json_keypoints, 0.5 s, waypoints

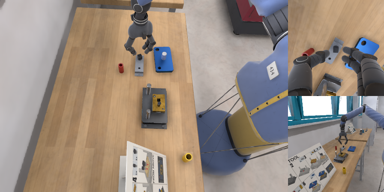R 654 -314 88, -1 0 -100, -96 -29 1, 38, tips 0 -31 176, 15 29 178, -15 29 178. Base. Camera 728 305 801, -8 -45 -89, -99 11 4
{"arm": {"points": [654.6, -313.3, 208.4, 681.5, -305.3, 88.3, 626.5, -322.1, 88.6], "thumb": [0.0, -30.7, 176.2], "index": [15.2, 29.5, 177.9], "middle": [-15.2, 29.3, 177.9]}, "base": [0.0, 0.0, 0.000]}

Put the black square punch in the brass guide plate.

{"arm": {"points": [656.4, -311.5, 174.2, 676.4, -306.8, 54.1, 636.0, -319.5, 54.4], "thumb": [0.0, -23.1, 176.1], "index": [15.2, 20.3, 177.9], "middle": [-15.2, 21.7, 177.8]}}
